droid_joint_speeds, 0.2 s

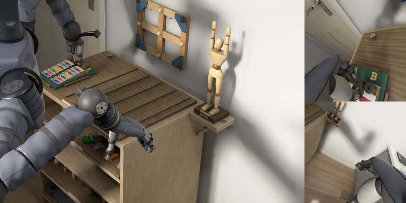R joints 107 108 -82 137 -83 74 -168, 341 -360 257, 0 0 -100, 94 34 0, 96, tips 15 -12 123, 21 106 124, 4 106 125, -13 107 122, -28 104 102. L joints -13 128 -38 129 46 -50 144, 306 545 79, 0 0 -100, -22 -98 0, 15, tips 16 -26 124, 15 -68 126, 7 -44 70, -10 -40 64, -22 -40 58. Torso joints 642. Base. Camera 126 -1453 1109, 21 82 -53, 97 -23 4

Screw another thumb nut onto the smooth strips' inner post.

[0.00, -0.01, -0.01, -0.01, 0.00, 0.00, 0.00, 0.00, 0.000, 0.000, 0.000, 0.000, 0.000, 0.000, 0.000, 0.000, 0.000, 0.000, 0.000, 0.000, 0.000, 0.000, 0.000, -0.01, 0.00, 0.01, 0.00, 0.00, 0.00, -0.01, 0.93, -0.005, -0.027, 0.000, 0.000, 0.029, 0.000, -0.005, 0.005, 0.017, 0.000, -0.001, 0.005, 0.000, -0.001, 0.007, 0.000, 0.000, 0.000, 0.00]
